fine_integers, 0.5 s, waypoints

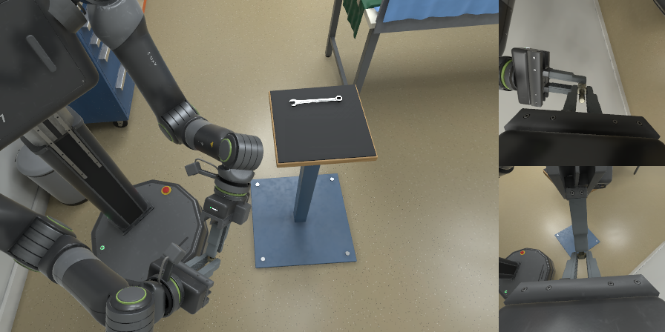R 548 31 157, -7 70 -71, 97 20 11, 16. L 541 57 176, 22 -69 -69, -15 68 -72, 16. Camera 751 -19 824, -38 35 -86, 74 67 -5
54789,3105,15724,-15391,-19814,-7477,1570,54128,5670,17584,-3354,27460,-11606,1597

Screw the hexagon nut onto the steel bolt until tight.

54771,3133,15711,-15382,-19833,-7468,32,54144,5691,17574,-826,27035,-11137,3097
